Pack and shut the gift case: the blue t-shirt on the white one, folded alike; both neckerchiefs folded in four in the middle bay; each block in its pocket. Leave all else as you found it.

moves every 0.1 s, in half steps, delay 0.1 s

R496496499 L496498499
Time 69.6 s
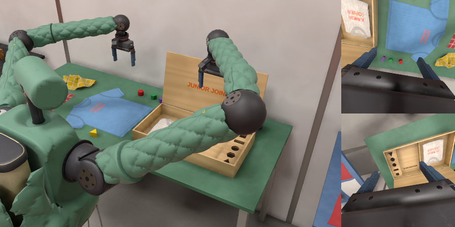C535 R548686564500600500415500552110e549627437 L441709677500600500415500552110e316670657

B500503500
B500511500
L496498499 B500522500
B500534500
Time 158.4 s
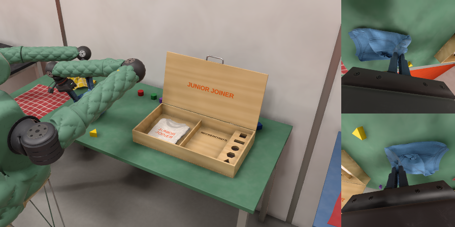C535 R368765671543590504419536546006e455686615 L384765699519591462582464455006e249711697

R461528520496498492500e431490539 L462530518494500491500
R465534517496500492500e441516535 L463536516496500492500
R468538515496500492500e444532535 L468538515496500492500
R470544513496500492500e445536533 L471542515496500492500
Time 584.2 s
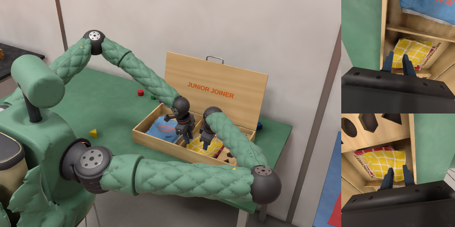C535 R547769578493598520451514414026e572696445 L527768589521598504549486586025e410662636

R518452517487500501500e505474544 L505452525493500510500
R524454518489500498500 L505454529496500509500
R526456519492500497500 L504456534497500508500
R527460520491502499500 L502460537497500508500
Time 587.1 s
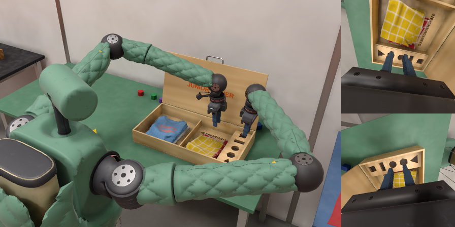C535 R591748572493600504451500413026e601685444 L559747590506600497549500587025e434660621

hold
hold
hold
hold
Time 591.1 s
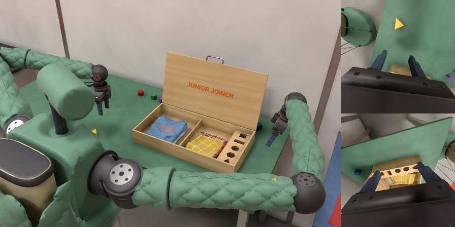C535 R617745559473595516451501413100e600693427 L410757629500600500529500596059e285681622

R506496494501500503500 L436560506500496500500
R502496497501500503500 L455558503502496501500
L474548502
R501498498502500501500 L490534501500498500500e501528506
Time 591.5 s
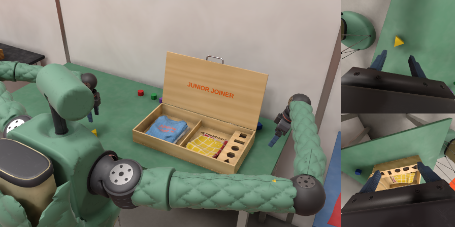C535 R619745558471594516451500413100e600694427 L400769630500600500527500596059e276691617

L496518499
hold
hold
hold
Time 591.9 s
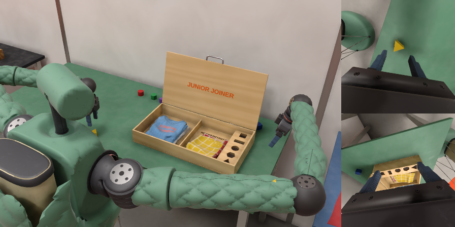C535 R619745558471594517451500413100e600693427 L399772630500600500526500597059e275694617

hold
R498496499
R499496497 L500498500
hold
R498496499
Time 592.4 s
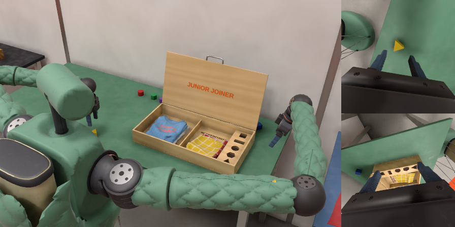C535 R619745558471594517451500413100e600693427 L400772630500600500526500597059e276694617

hold
R498496499
L497500501500500500488
L497506501
L496516502
L495528504500498500500
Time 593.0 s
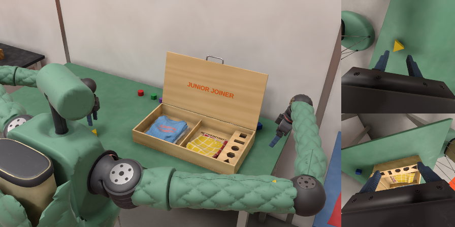C535 R619745558471594517451500413100e600693427 L399774630500600500526500597047e276695617

L495536504500496500500
L496540502
L496542502500498500500
L497542501
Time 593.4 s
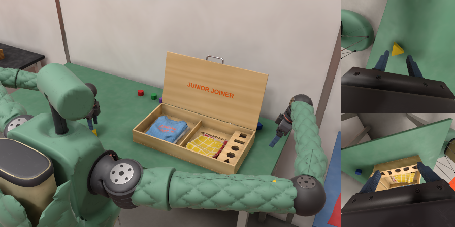C535 R619745558471594517451500413100e600693427 L399784631500600500524500597047e277697618

L498540499
L498530499
L498516499e512498510
L498506499e511492509
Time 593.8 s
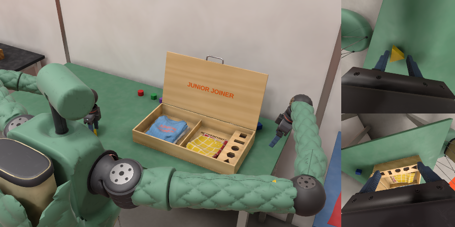C535 R619745558471594517451500413100e600694427 L399790631500600500524500597047e278698620

L498500499
hold
hold
L498498499501500498497
hold
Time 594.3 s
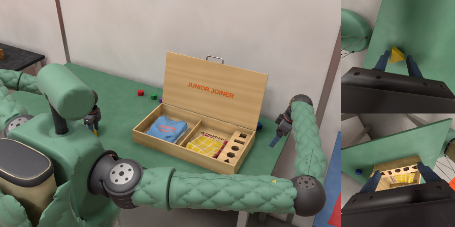C535 R619745558471594517451500413100e600694427 L399790631500600500524500597047e278698620

hold
L498498499500500500497
hold
L497498501500500500497
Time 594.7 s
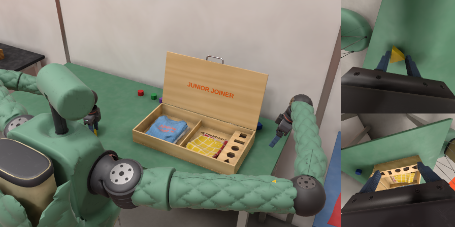C535 R619745558471594517451500413100e600694427 L399790631500600500524500597041e278698620

hold
L498498499500500500497
hold
L497498498500500500497
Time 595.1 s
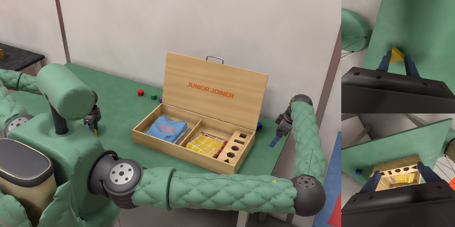C535 R619745558471594517451500413100e600694427 L399790631500600500524500597037e278698620

hold
L498498499500500500497
hold
hold
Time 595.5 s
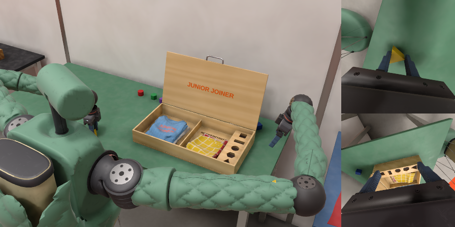C535 R619745558471594517451500413100e600694427 L399790631500600500524500597037e279698620

hold
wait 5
L498478499
L499456497
L502436497
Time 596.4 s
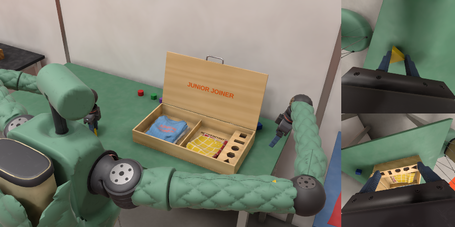C535 R619745558471594517451500413100e600694427 L399786631500600500524500597037e278697619

L509424494
L528418487500502500500e527466518
L548422479500506500500e548452532
L564430473500506500500
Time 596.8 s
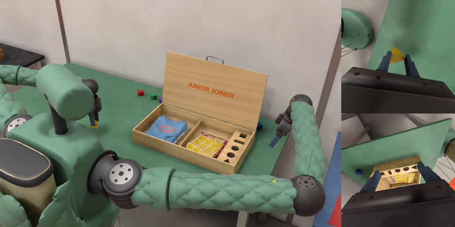C535 R619745558471594517451500413100e600694427 L407768628500600500526500596037e281691621

L573438469500504500500
L579450468500504500500
L581460465500504500500e599454549
L585472463498504499500e608456547
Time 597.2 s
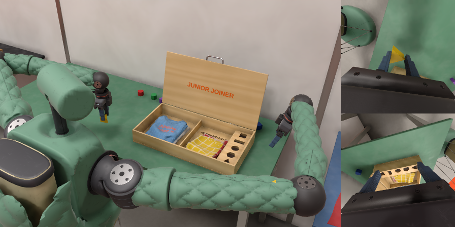C535 R619745558471594517451500413100e600694427 L422759622500600500529500596037e298681631

L589482460498506499500e613464546
L588492462e614472542
L590494461501504498500e619474538
L590494461501506498500e620478532
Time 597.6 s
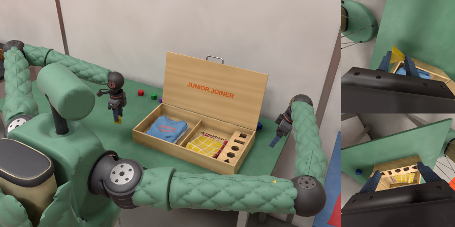C535 R619745558471594517451500413100e600694427 L445756613500600500532500595037e322673639

L588494462e617482527
L588494462498504499500e618484521
L590494461
L589496463501504498500
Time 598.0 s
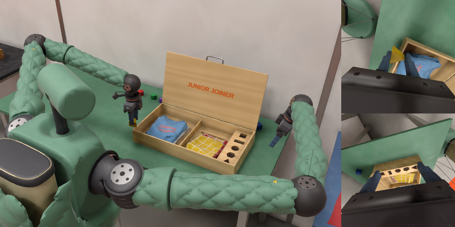C535 R619745558471594517451500413100e600694426 L465756605500600500535500594037e346669644

L589496463501504498500e618494506
L588496462e614494501
L588494462500502500500e611500499
L589496460500504500500e613506496
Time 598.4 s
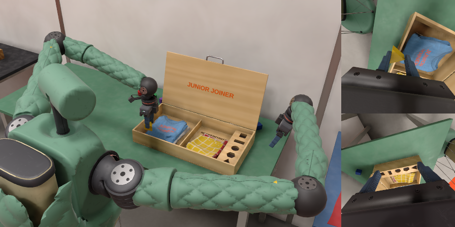C535 R619745558471594517451500413100e600694426 L482756598499600500537500593037e369667644

L590496461499504497500e613504489
L590496461499504497500e608504485
L590496461e609508481
L588496462500504500500e605512479
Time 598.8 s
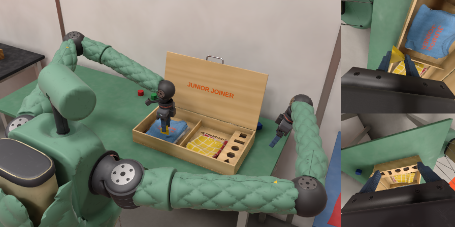C535 R619745558471594517451500413100e600694426 L502755590500600500539500592037e391666641

L589494460e605514476
L588494462501504498500e600516472
L589496463501506498500e600518468
L590498461e600522465
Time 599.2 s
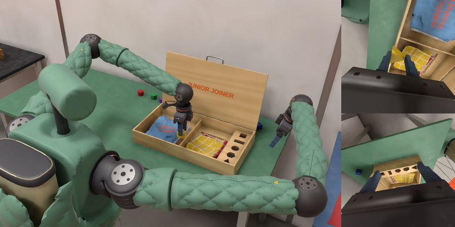C535 R619745558471594517451500413100e600694426 L522755582499600500543500590037e412667635

L589498463499504497500e594522464
L589500463499504497500e595522458
L589502463501504498500e596526453
L589506463e594532452
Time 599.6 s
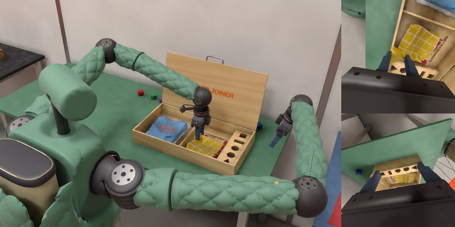C535 R619745558471594517451500413100e600694426 L542756574500600500545500589037e431670627

L589510463500504500500e595536448
L588514465e592538444
L584518467499504497500e584542445
L568530470499504497500e573546452
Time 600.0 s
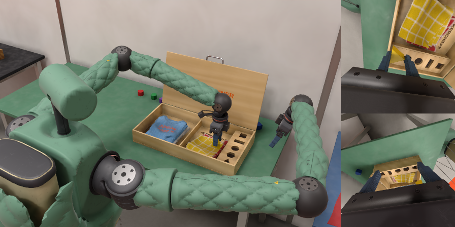C535 R619745558471594517451500413100e600693426 L562759567499600500547501588037e448676616

L547540476501504498500
L524538485
L507530493
L500518500
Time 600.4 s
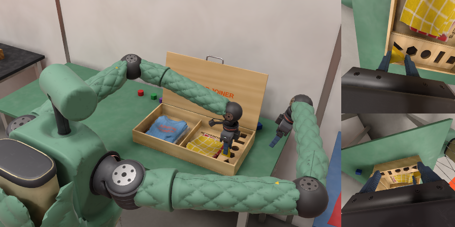C535 R619745558471594517451500413100e600693427 L569768563499600500549500587037e455682611

hold
hold
hold
hold
hold
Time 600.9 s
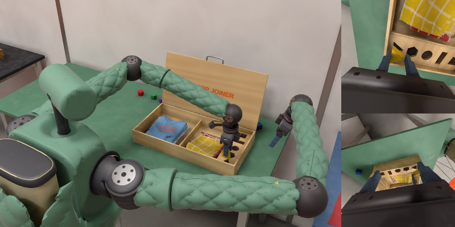C535 R619745558471594517451500413100e600693426 L570769563500600500549500587037e456682611

L496494499
hold
L496496499
hold
hold
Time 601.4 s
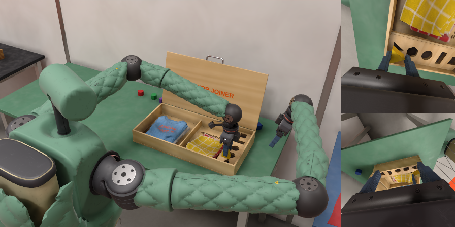C535 R619745558471594517451500413100e600693426 L569769563500600500549500587037e455682611

L498502499
L498508499
L500516500
L501520498
L499524497e518524488
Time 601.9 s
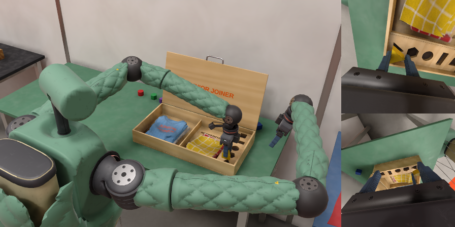C535 R619745558471594517451500413100e600693426 L570772563500600500549500587037e456685611

L497524498500498500500
L498516499
L498510499
hold
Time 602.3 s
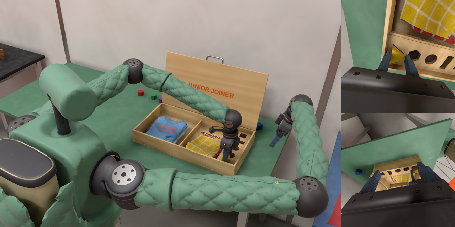C535 R619745558471594517451500413100e600693426 L570777563500600500548500588037e457687611

L496498499
hold
hold
L498498499
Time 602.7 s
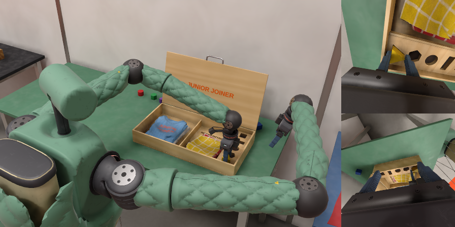C535 R619745558471594517451500413100e600693426 L570777563500600500548500588037e457687611

L498500499
L497502498
L496504499
L497504501
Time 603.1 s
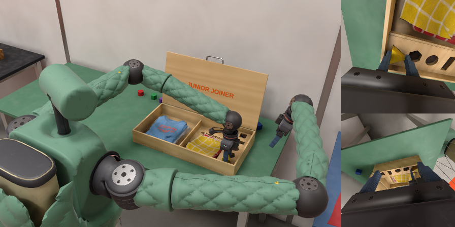C535 R619745558471594517451500413100e600693426 L570778563500600500548500588037e457687611

L497504501
hold
L497500498
hold
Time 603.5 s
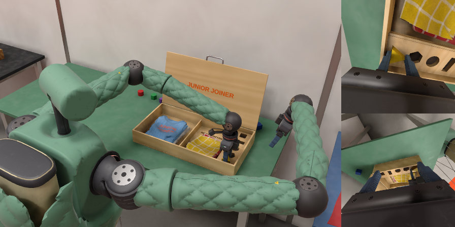C535 R619745558471594517451500413100e600693426 L570779563500600500548500588037e457688611

hold
hold
L497498501500500500504
hold
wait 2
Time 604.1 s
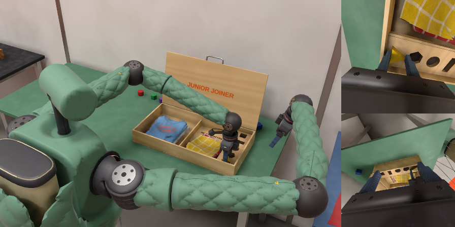C535 R619745558471594517451500413100e600693426 L570780563500600500548500588041e457688611

hold
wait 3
L498490499
L498482499
L497474501
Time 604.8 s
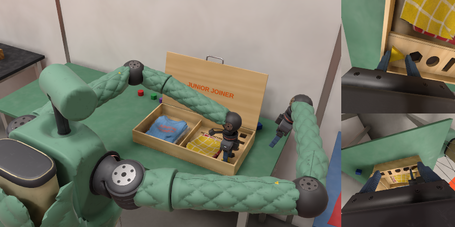C535 R619745558471594517451500413100e600693426 L570778563500600500548500588041e457688611

L497468501
L497464501e506492492
L498466499
L498474499
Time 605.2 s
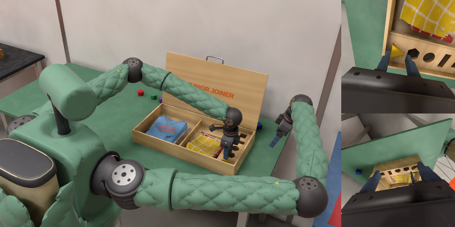C535 R619745558471594517451500413100e600693426 L570771563500600500548500588041e456684611

L497484498
L497490501
L497494501
hold
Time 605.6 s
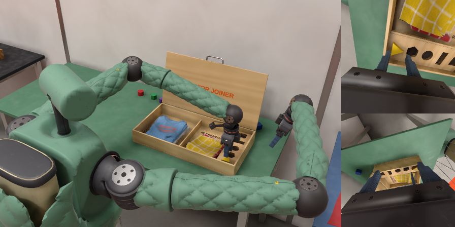C535 R619745558471594517451500413100e600693427 L570770563500600500548500588041e456683611

hold
L491478503501498498511
L484460509
L469448525500496500500e478480514
L454446541500494500500e463476526
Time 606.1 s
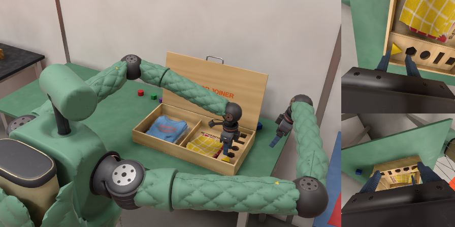C535 R619745558471594517451500413100e600693427 L568765565500600500547500588051e452679613

L439452553500494500500e449480538
L430460562500494500500e441486542
L424468567500488500500e434490545
L424478567499484502500e434492542
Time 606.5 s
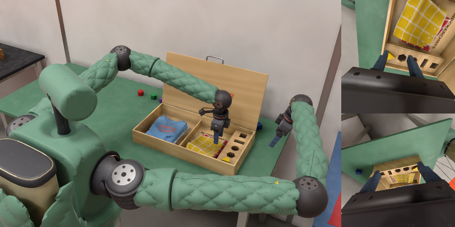C535 R619745558471594517451500413100e600694426 L555756577501600500543499590052e437672623

L420484570499484502500e431496543
L421490565500486500500e430500540
L420492567500486500500e430502537
L420490567500488500500e429502535
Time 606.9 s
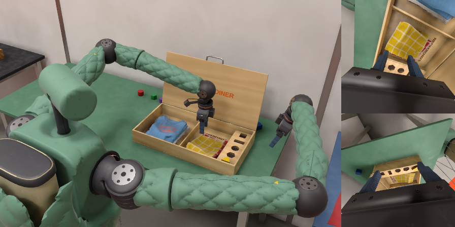C535 R619745558471594517451500413100e600693426 L538753592501600500532500595052e418669633

L420490567500490500500e429504532
L419492569500490500500e428506529
L419494569499490502500e427508526
L423494566499490502500e430508523
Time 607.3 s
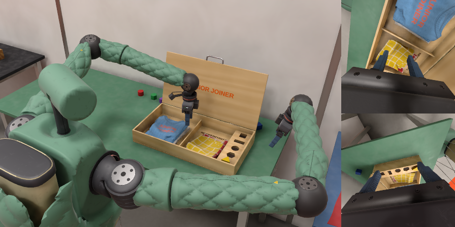C535 R619745558471594517451500413100e600694426 L519752608500600500523500597052e399668640

L421492568500490500500e429508520
L421492568502490501500e429508517
L420494570502490501500e427510516
L423494569500492500500e432510512
